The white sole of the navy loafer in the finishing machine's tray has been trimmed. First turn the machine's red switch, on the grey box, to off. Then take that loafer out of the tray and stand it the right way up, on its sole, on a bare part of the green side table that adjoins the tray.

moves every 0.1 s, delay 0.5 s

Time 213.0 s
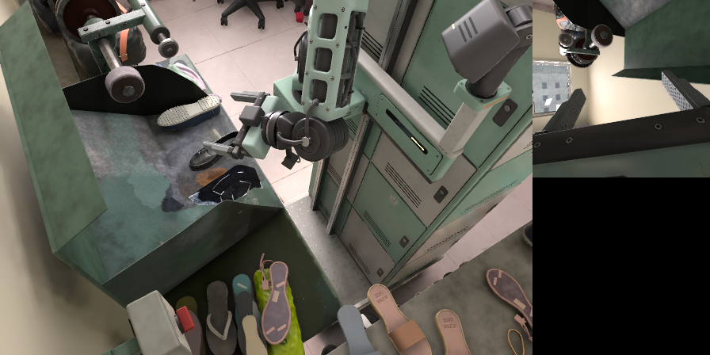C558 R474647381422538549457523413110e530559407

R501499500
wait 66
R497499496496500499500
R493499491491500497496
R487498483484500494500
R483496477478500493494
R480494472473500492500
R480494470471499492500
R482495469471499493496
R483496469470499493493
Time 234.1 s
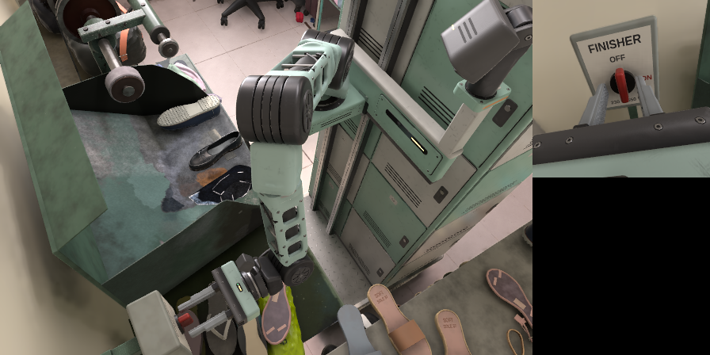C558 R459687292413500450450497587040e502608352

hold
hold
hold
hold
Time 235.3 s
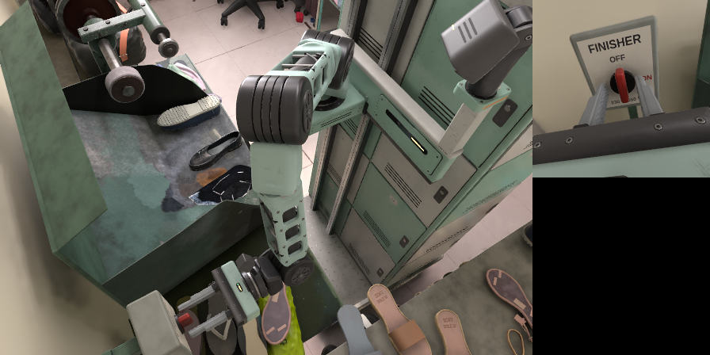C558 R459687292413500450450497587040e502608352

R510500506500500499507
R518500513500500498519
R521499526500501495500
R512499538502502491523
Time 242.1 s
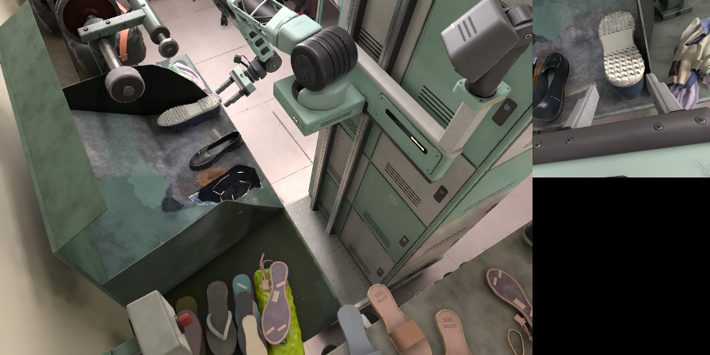C558 R453764507420543458455505589069e475661508

R503499494
hold
hold
hold
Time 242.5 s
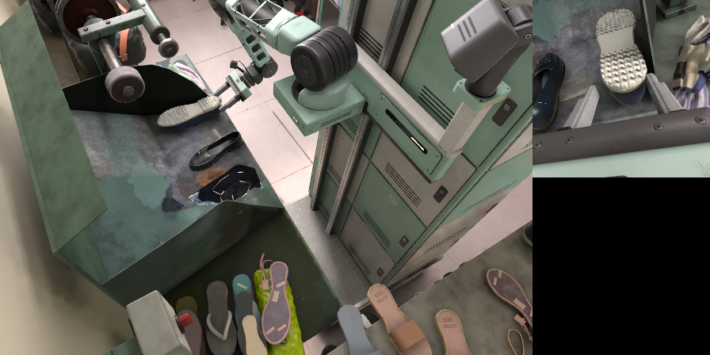C558 R451766504420544458456505590069e473662507

R500503500503500501503
R499506500505500502505
R496508498506500503500
R492507496505500503500
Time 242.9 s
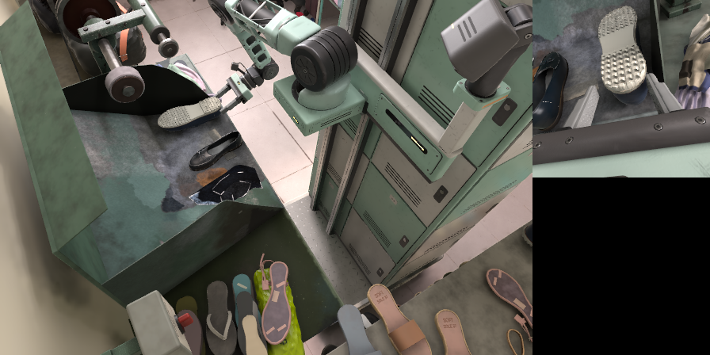C558 R452766503420544458456505589069e473661507

R486507493
R482507491
R480507490
R481507490
R489505494
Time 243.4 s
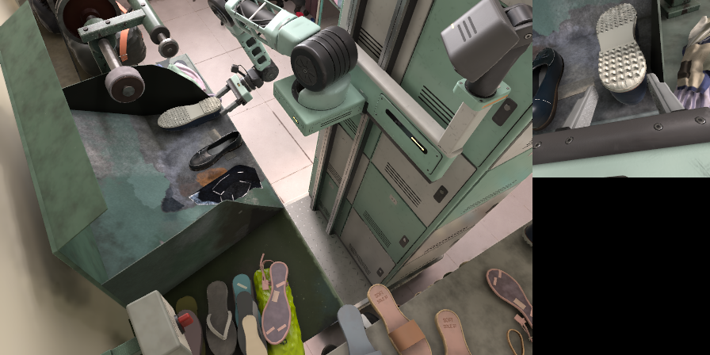C558 R451768503419544460456499590074e473663506

R496502497
hold
R500498499500500500460
R501499500500500500460
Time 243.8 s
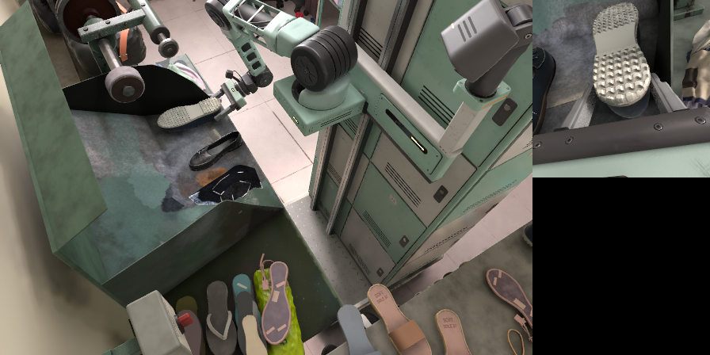C558 R443771499419544461456496590074e470666503

R501499500500500500460
hold
R500499499500500500460
R500499499500500500490
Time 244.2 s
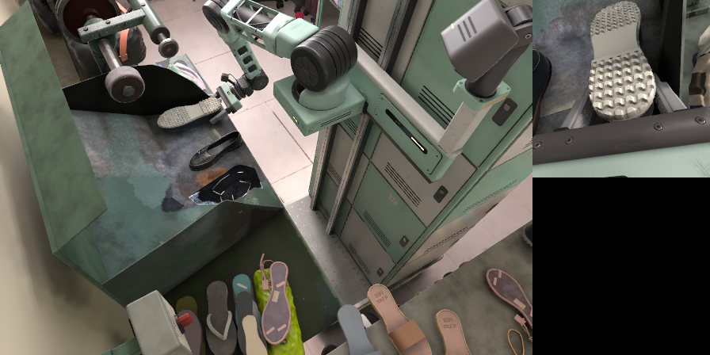C558 R441773498419544462456497590074e469666503

R500498499500500501490
R501498499500499501490
R501498499500499500490
R501499500500500500490
